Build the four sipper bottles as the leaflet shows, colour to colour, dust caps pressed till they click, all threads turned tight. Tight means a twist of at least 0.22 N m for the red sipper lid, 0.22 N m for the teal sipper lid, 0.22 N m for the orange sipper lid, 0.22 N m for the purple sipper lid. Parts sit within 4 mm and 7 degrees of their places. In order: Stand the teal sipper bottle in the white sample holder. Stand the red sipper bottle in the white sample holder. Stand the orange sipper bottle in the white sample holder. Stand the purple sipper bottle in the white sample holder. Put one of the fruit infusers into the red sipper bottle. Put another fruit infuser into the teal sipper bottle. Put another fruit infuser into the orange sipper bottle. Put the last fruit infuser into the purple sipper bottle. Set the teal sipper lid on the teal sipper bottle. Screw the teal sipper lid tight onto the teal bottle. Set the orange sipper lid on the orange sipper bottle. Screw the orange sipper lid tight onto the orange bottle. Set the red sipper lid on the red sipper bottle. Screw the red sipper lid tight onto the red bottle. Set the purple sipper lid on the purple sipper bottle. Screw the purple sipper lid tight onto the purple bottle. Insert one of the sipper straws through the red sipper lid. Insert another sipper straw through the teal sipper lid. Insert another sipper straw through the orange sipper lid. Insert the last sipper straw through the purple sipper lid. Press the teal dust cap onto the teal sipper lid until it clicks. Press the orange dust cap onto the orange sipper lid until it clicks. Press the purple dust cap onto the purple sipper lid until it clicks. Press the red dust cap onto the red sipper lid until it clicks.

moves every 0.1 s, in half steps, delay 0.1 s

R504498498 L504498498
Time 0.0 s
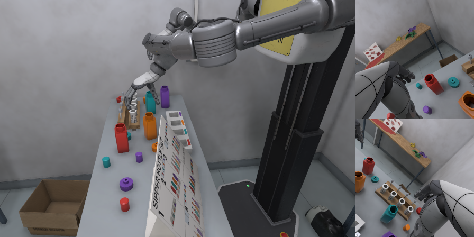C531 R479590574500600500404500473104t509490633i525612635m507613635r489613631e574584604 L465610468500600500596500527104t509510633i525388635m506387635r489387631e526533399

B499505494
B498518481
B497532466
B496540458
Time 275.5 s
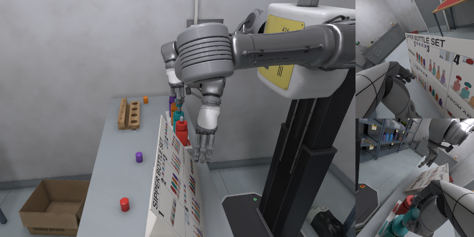C531 R504619494505600499515499401022t515529634i525566636m506568635r489547560e550591582 L522622408500600500521500598104t509510633i525388635m506387635r489387631e516531363

Rt502531489
Rt502531489
Rt502531489
R502498498t502531489
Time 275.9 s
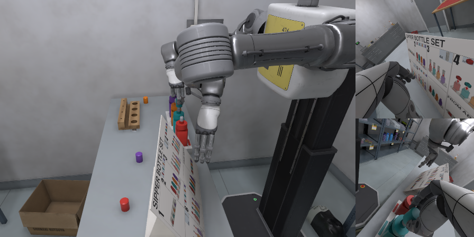C531 R504619494505600499515499401022t515529634i525566636m507568635r489547560e550591582 L522622408500600500521500598104t509510633i525388635m506387635r489387631e516531363

R502502498500500502500t502531489
R502508498501500504500t501531489
R502516500t501531489
R502520500t501531489
R502522498t501531489
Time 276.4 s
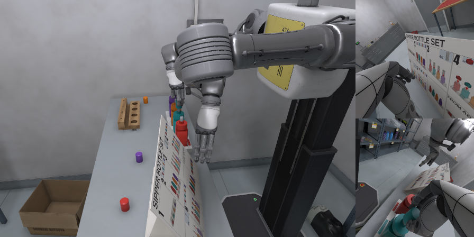C531 R504622494504600500515499401022t515529634i525566636m507568635r489547560e551593581 L522622408500600500521500598104t509510633i525388635m506387635r489387631e516531363

R502524498t501531489
R502526500t501531489
R504524499t501531489
R504520497t501531489
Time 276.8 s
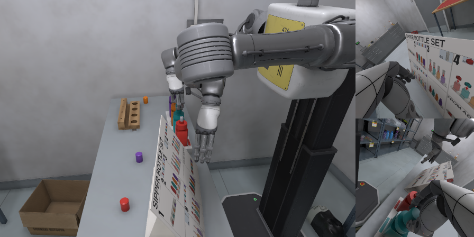C531 R504628494504600500515499401022t515529634i525566636m507568635r489547560e553595581 L522622408500600500521500598104t509510633i525388635m506387635r489387631e516531363

R502516498t501530489
Rt501531489
Rt501524493i498486495m499490496
R502508500t500508498i500495499m500497499
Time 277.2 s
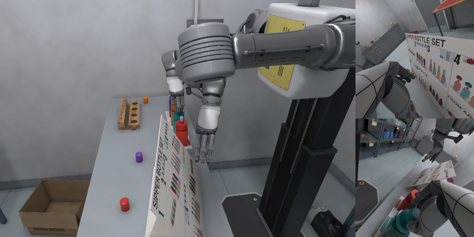C531 R504629493503600499515499401022t515528634i525566635m507567635r489547560e553595580 L523622408500600500521500598104t509510633i525388635m506387635r489387631e516531363

R502504500t500499500i500501500m500501500
hold
Ri499501500m500501500
Rt500500499i499501500m500501500
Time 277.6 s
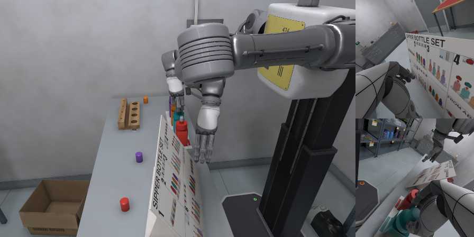C531 R504630493504600500515499401026t515526634i526568636m507569635r489547560e553595580 L522622408500600500521500598104t509510633i525388635m506387635r489387631e516531363

Rt500498500i500503500m500503500
Rt499494500i500509500m500508500r500498503
Rt499495500i500510499m500508500r500499505
Rt500498500i500506500m500505500r500499506
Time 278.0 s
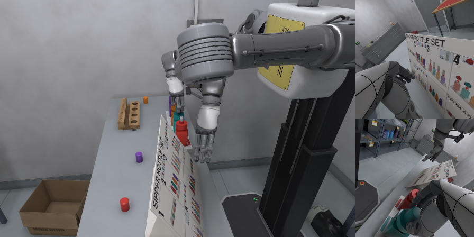C531 R504630494504600500515499401035t514523634i525573636m507574635r489546561e554595581 L522622408500600500521500598104t509510633i525388635m506387635r489387631e516531363

R504496497t500501500r500499506
R502474500500506500500t500499500i500503500m500503500r500499505e496498499
R501448504500512500500t500499500r500498504e493488505
R488438528500520500500r500499503e499474520
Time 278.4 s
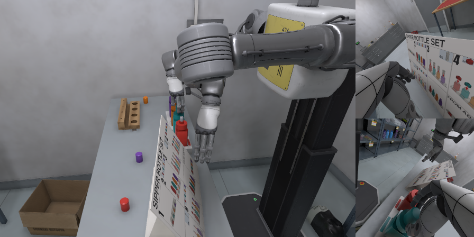C531 R504626494504600499512499401041t514522634i525579635m507579635r489545569e553594581 L522622408500600500521500598104t509510633i525388635m506387635r489387631e516531363

R470442557502530502500r500499502
R457474581502538500500
R452512596500544500500
R448534601500548502500
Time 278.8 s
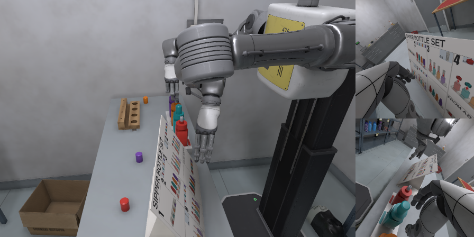C531 R496618508503600499488500401043t514521634i525581635m507581635r489543571e561588590 L522622408500600500521500598104t509510633i525388635m506387635r489387631e516531363

R450540600502550502500e552508512
R450540598504552501500e545514505
R450540598504554501500e538516500
R450540598502556502500
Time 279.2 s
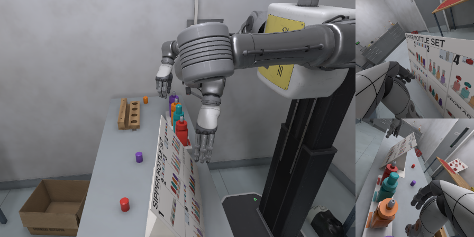C531 R484627530503600498451500413043t514521634i525581635m507581635r489543571e571590592 L522622408500600500521500598104t509510633i525388635m506387635r489387631e516531362

R448542599503558504500
R448542599505558503500
R450540598504556501500
R450540598504554501500
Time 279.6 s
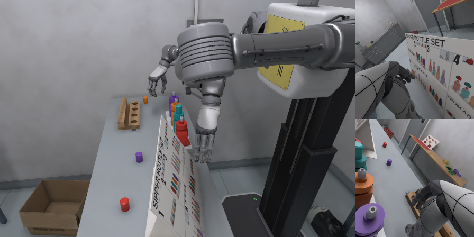C531 R473636552502600498419501441043t514521634i525581635m507581635r489543571e575594590 L522622408500600500521500598104t509510633i525388635m506387635r489387631e516531362

R450538598505552503500
R450540598505550503500e479532469
R450540598505546503500
R448540599505542503500
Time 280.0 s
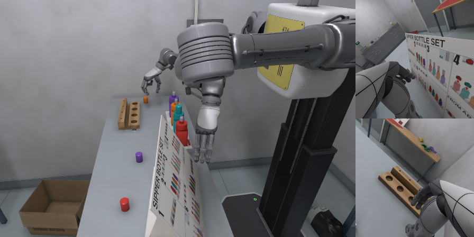C531 R461645574501600498403501476043t514521634i525581635m507581635r489543571e571599585 L522622408500600500521500598104t509510633i525388635m506387635r489387631e516531362

R451538594504536501500
R459532579504528501500
R470524557504520501500
R484512531
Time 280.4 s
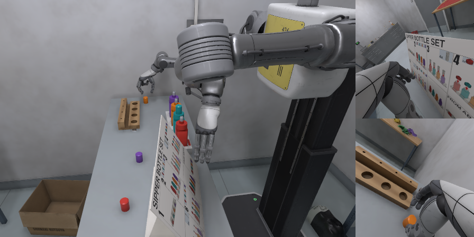C531 R451653593501600499400501500043t514521634i525581635m507581635r489543571e562600581 L522622408500600500521500598104t509510633i525388635m506387635r489387631e516531362

R497502509
hold
hold
R502498498
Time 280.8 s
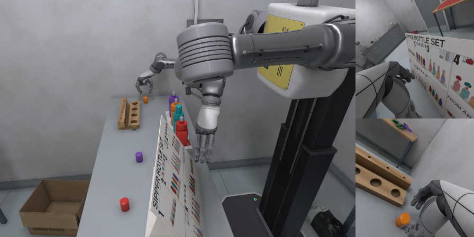C531 R450654596500600500400500502043t514521634i525581635m507581635r489543571e561600580 L522622408500600500521500598104t509510633i525388635m506387635r489387631e516530362

hold
R500498498
hold
hold
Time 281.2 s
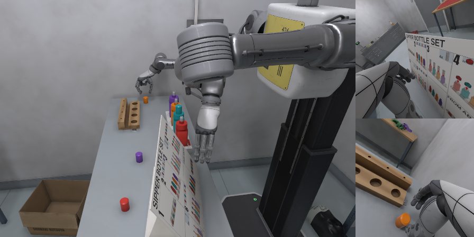C531 R449654596500600500400500502043t514521634i525581635m507581635r489543571e561600580 L522622408500600500521500598104t509510633i525388635m506387635r489387631e516531362

R502520498
R502544498500502502500
R502552498
R502546498500500500500t500501500i500499500m500498500
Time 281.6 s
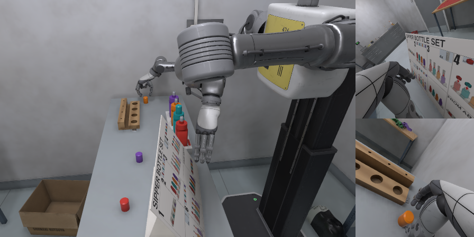C531 R449662596500600500400500503043t514521634i525581635m507581635r489543571e560602577 L522622408500600500521500598104t509510633i525388635m506387635r489387631e516531362

R502526498t501504500i500496500m500495500
R502508500
R504500499t501504500i500496500m500495500
Rt500503500i500496500m500495500
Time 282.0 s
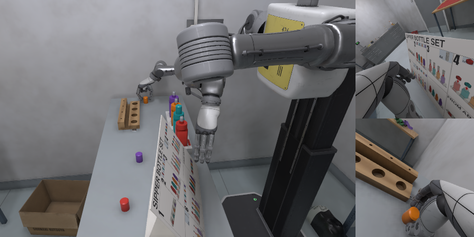C531 R449666596500600500400500503035t514525634i525577635m507575635r489543571e559603576 L522622408500600500521500598104t509510633i525388635m506387635r489387631e516531362

Rt500503500i500496500m500495500
Ri500496500m500495500
Rt500503500i500496500m500495500
Rt500503500i500496500m500495500
